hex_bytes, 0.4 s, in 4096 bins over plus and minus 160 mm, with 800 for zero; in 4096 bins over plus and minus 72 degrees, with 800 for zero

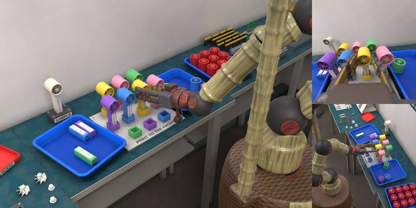R -46 733 1122, -65 27 71, 75 9 66, 47. Base. Camera 1660, -1 58 82, 100 1 0

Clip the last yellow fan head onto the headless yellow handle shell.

7C47FD815800800800872800800800
